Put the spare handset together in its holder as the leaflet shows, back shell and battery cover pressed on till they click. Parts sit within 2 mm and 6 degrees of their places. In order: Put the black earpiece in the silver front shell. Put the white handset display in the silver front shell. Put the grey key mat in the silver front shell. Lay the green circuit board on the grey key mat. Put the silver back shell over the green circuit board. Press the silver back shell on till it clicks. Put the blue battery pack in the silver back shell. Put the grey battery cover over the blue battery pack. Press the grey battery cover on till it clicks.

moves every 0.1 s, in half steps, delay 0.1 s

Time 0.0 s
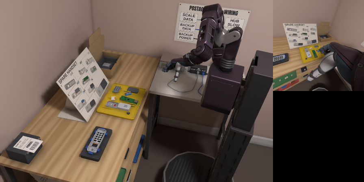C537 R548662499458588478453500588081t513490603i518589604m503590605r489590602l476588586e599601547

hold
Rm500499500
Ri498500500m500484499r500491501l500498501
Ri496500500m500463488r500464495l502480506
Ri496500500m501453468r502446473l505455497
Ri497500500m502465463r502457456l506449473
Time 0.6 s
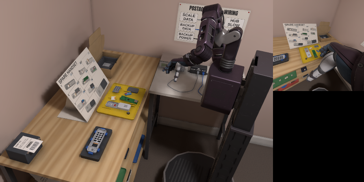C537 R548662499458588478453500588064t513490603i514589604m504545584r490542587l480553589e599601547

Rl503468461
Rm501496489l502490471
Rm500499494
Rr500500496l501500495
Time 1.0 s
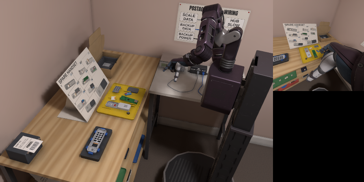C537 R548662499458588478453500588061t513489603i513589604m505536565r491533559l482532554e599601547

R500496498m500500497r500501497
R500486498r500501497e500486500
R500470500l500500499e500468500
R500456500e500454500
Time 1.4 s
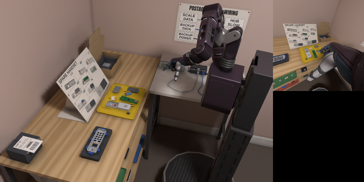C537 R548658499458588478453500588061t513489603i513589604m505536563r491534556l482533550e599598547

R500444500e502450501
R500440498e503450503
R500446498e500452502
R500454498e500454500
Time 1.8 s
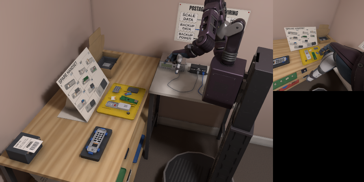C537 R548648499458588478453500588061t513489603i513589604m505536562r491534556l482533550e599588547

R500456498e500454498
R500456498e500454500
R500454498e500454500
R500454500e500454500
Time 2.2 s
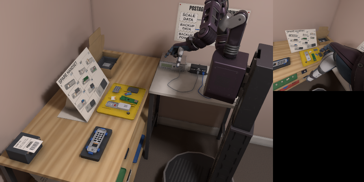C537 R548639499458588478453500588061t513489603i513589604m505536562r491534556l482533550e599580547

R500454500e500454500
R500458498e498454499
R500468498e495454495
R500482498e497470497
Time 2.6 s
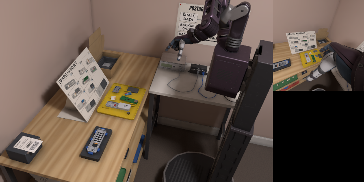C537 R548631499458588478453500588061t513489603i513589604m505536562r491534556l482533550e599571547

hold
hold
hold
hold
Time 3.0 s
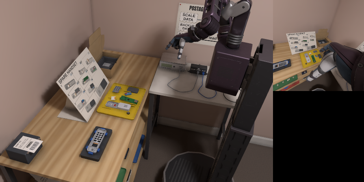C537 R548630499458588478453500588061t513489603i513589604m505536562r491534556l482533550e599569547

hold
B500501501
B503508507
B506520516
B510532526
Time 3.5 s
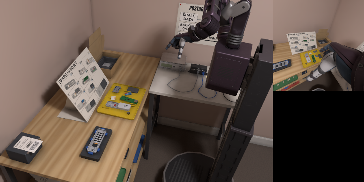C537 R547630498458588477452500588061t513489603i513589604m505536562r491534556l482533550e595569543

B513543536
R492502492 B515551543
B516558548
B517561551
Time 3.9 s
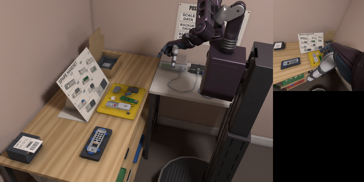C537 R533630472461588473443500582061t513489603i513589604m505536562r491534556l482533550e576569522

B517562552
B517560550
B516555546
B514549541
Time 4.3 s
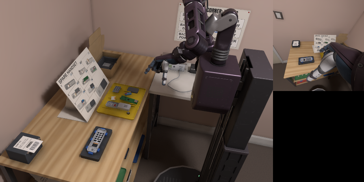C537 R521630437466588467431500572061t513489603i513589604m505536562r491534556l482533550e556569494

B512540533
B509529524
B505516513
hold
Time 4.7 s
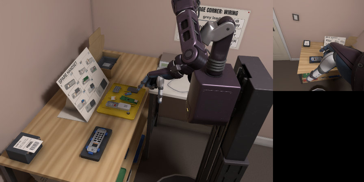C537 R517631415469588465425500566061t513489603i513589604m505536562r491534556l482533550e548569479

hold
hold
hold
hold
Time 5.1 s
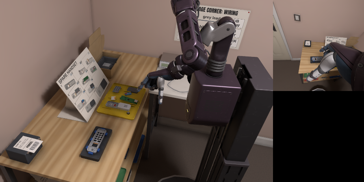C537 R517630416468588464425500566061t513489603i513589604m505536562r491534556l482533550e548569479

hold
hold
hold
hold
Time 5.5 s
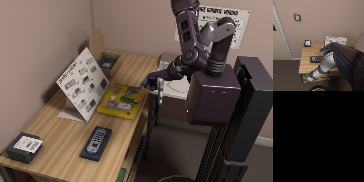C537 R517630416469588464425500566061t513489603i513589604m505536562r491534556l482533550e548569478

R501502498497500497500
R502506493492500492500
R504512491483502484500
R506516490476502477500
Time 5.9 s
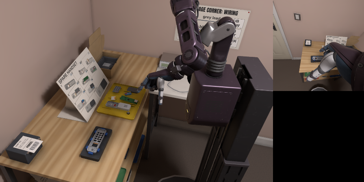C537 R518631415471588461425505566061t513489603i513589604m505536562r491534556l482533550e546570480

R509518487467504469500
R513518484462506462500
R515516480455508454500
R515512480449512447500e429548555
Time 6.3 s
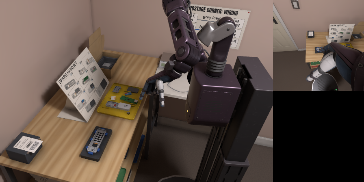C537 R521634411491579440433540563061t513489603i513589604m505536562r491534556l482533550e537574487

R515508480443516438500e424562565
R514500482439522431500e425574571
R508492483435528424500e428586574
R499482488436532417500e435596576
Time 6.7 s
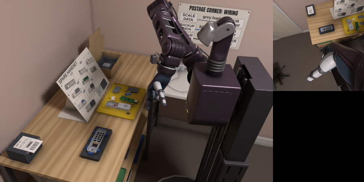C537 R524634407508554416463580548061t513489603i513589604m505536562r491534556l482533550e523588500

R488474495434538410500e440612581
R472470505434542403500e451624585
R455468518435548397500e464634587
R436472531436550394500e480640585
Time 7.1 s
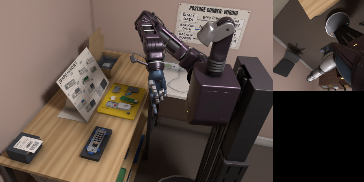C537 R520628407502508400527596508061t513489603i513589604m505536562r491534556l482533550e513610515

R417484546437554390500e499644585
R400500562438556386500e520642586
R390518579442558385500e537638581
R384542595444560384500e554634575
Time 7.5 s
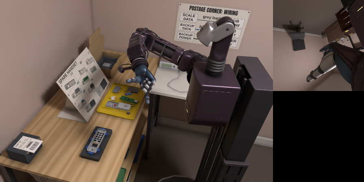C537 R502624417460481410577546456061t513489603i513589604m505536562r491534556l482533550e516636532

R385566610444562386500
R391592623447564388500
R406614633448564393500
R426632638454564398500
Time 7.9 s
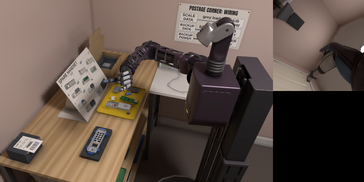C537 R479639440419501441556468423061t513489603i513589604m505536562r491534556l482533550e531657545

R446646644457566404500e605552550
R469652646461568411500e604528546
R492654647467568418500e601514540
R514650643471568425500e593500534
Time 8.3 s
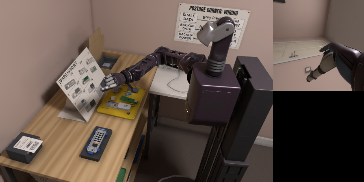C537 R469672473416548475480430432061t513489603i513589604m505536562r491534556l482533550e551665553

R531638637477566434500e584490528
R546626626483562440500e574480524
R556612616487556448500e563472521
R562596606491554455500e554470517
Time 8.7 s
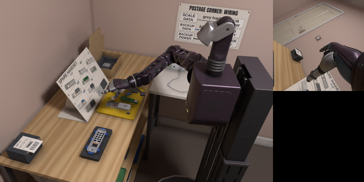C537 R477698499436577497430441461061t513489603i513589604m505536562r491534556l482533550e566662558

R563580593495548462500e545470513
R559564580498542468500e534470510
R554550567499536471500e527472508
R546538552500528477500
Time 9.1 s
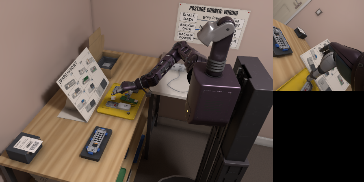C537 R488711515454588509412456484061t513489603i513589604m505536562r491534556l482533550e573656560

R537528540502522483500
R526518529503516489500
R516510514
R507504504501504498500
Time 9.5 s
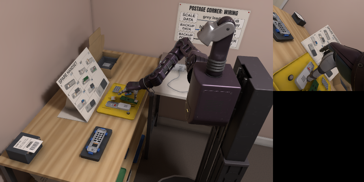C537 R495716523465593515406465496061t513489603i513589604m505536562r491534556l482533550e575653561

hold
hold
hold
hold
hold
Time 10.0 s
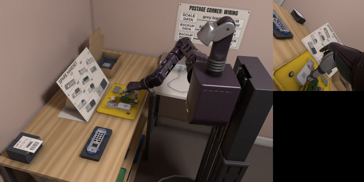C537 R496716523466593516406466497061t513489603i513589604m505536562r491534556l482533550e575653561

R499498496
hold
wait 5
R499518496496510501500t500508501i500492501
R501536496493522504500t500512497i500489497
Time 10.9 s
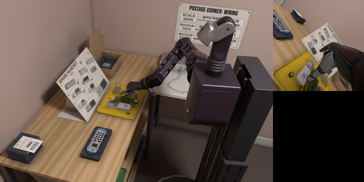C537 R496717523466593516406466499058t513491604i513587605m505536562r491534556l482533550e575654561

R501552496489532505500t500512494i500486490
R501556496486536503500t500512488i500488487
R501556496485534498500t500511489i500490490
R501552498485532489500t501511493i501490496
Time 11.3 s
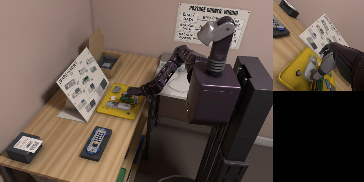C537 R496729522469594514409466525029t513510593i513567592m505536562r491534556l482533550e573667557

R500540498485526481500t501510497i501490499
R498530499483518473500i501495500
R496520499484512469500t500503499i500495500
R496518499484508469500i500497500
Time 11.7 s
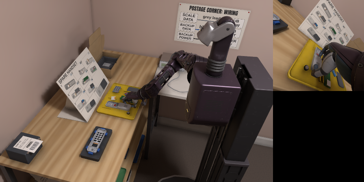C537 R497735522487599506409486539017t514518591i514559592m505536562r491534556l482533550e570671555

R496514499487506474500
R498514499491504480500t500503500
R500516498495502487500t500501500i500499500
R500518498t501504499i501495498m500500499r500500499l500500499
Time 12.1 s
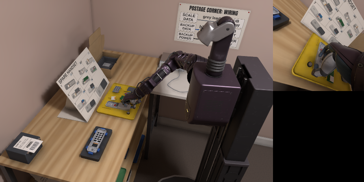C537 R496738522500600500409500542015t514519590i514557592m505536562r491534556l482533550e567672555

R500512498500500498500t501502500i500500499m500501500r501500500l500500499
Rt500503499i500497499m500500499r500500499
Rt500500501i500503501m500500501r500500501l500500501
Ri500502501
hold
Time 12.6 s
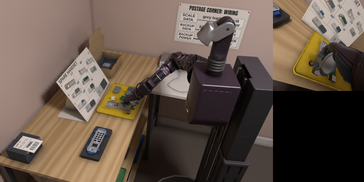C537 R496740522500600500409500542012t514522590i515556591m505536562r492534555l482533550e567673554

hold
hold
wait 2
R502520500
R502540501
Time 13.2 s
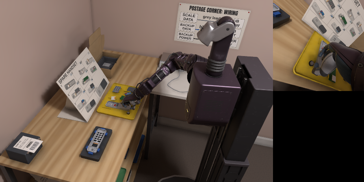C537 R496741522500600500409500542013t514521591i515557591m505537563r492534556l482533551e567673554

R502544500
R502534500
R500522498
R500516498500502500500
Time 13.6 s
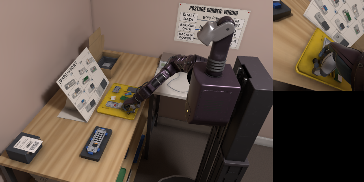C537 R497748522500600500409500542013t514521591i515557591m505537563r492534556l482533551e567677552

R500508498
hold
hold
Rt500505500i500495500
hold
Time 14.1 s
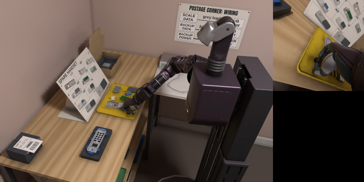C537 R497749522500600500409500542012t514522591i515556592m505537563r492534556l482533551e567678552

Ri500495500
Rt500502500i500495500
Ri500495500
Rt500502500i500495500
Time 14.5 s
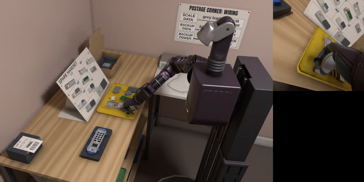C537 R497749522500600500409500542004t514527591i515550592m505536563r492534556l482533551e567678552

Rt500502500i500495500
Rt500499499i500499499
Rt501502498i501497498m500500499r500500498l501500499
Rt501503497i501496497m500500497l501500498
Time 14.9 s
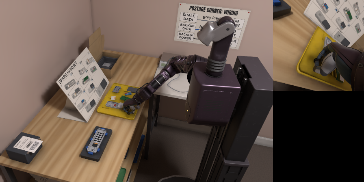C537 R497749522500600500409500542004t515526590i516548592m505536562r492534555l482533550e567678552

Rt501505498r500500497
Rt500505498m500500497l501500498
Rm500500497r500500498l500500498
Rr500500498l500500498
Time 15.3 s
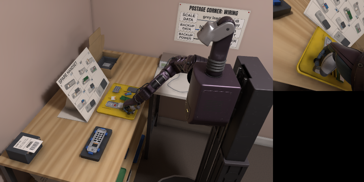C537 R497749522500600500409500542004t515526590i516548591m505537559r492534553l483533548e567678552

Rm500500497r500500498l500500498
hold
R500488498i501495498m500500498r500500498l500501498
R499468496500498502500
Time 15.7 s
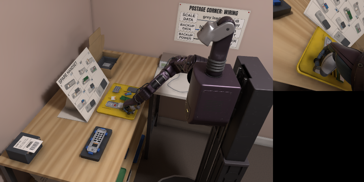C537 R497748522500600500409500542004t514526590i516548592m505537555r492534550l482533545e567678552

R495446489502496510500
R488432478507494521500m500501499r500501499l500501499
R479432466510490531500
R475440457511488534500
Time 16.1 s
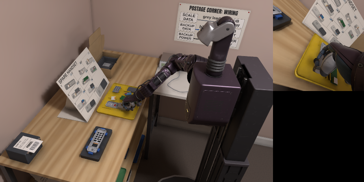C537 R493735518485599504408485537004t514526590i516548592m505538554r492534549l482534544e568675553

R467448444511484534500e489520488
R458454430510480532500t501505498r499501499
R448462416509476527500
R441472404505472519500
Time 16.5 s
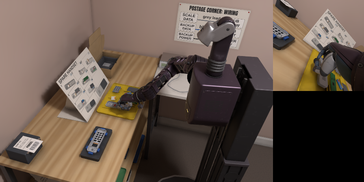C537 R486727507467594507409466525004t515526591i516548592m505538554r491535548l482535544e564681549

R439480398503470514500
R439488396502468508500e441534453
R440492393501468504500e434528451
R442498393500468502500e433524447
